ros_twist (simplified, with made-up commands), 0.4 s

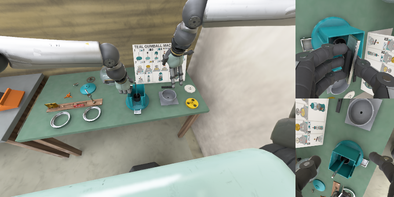R 590 -207 336, 34 2 -94, -91 -25 -34, 78, tips 0 -49 145, 23 102 129, 0 47 147, -23 102 129. L 599 34 234, 44 -7 -90, 88 -16 45, 7, tips 0 17 147, 23 -5 141, 0 -8 142, -23 -2 139. Base. Camera 126 -13 727, 59 -10 -80, -17 -99 0

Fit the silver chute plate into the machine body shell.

right_twist: {linear: {x: 0.000, y: 0.000, z: 0.000}, angular: {x: 0.00, y: 0.00, z: 0.00}}
right_gripper: {position: 0.079}
right_thumb: {thumb_x: 0.000, thumb_y: 0.000, thumb_z: 0.000}
right_index: {index_x: 0.000, index_y: 0.000, index_z: 0.000}
right_middle: {middle_x: 0.000, middle_y: 0.000, middle_z: 0.000}
right_ring: {ring_x: 0.000, ring_y: 0.000, ring_z: 0.000}
left_twist: {linear: {x: -0.033, y: -0.058, z: -0.075}, angular: {x: -0.02, y: -0.11, z: 0.08}}
left_gripper: {position: 0.000}
left_thumb: {thumb_x: 0.000, thumb_y: 0.000, thumb_z: 0.000}
left_index: {index_x: 0.000, index_y: 0.000, index_z: 0.000}
left_middle: {middle_x: 0.000, middle_y: 0.000, middle_z: 0.000}
left_ring: {ring_x: 0.000, ring_y: 0.000, ring_z: 0.000}
cmd_vel: {linear: {x: 0.000, y: 0.000}, angular: {z: 0.000}}
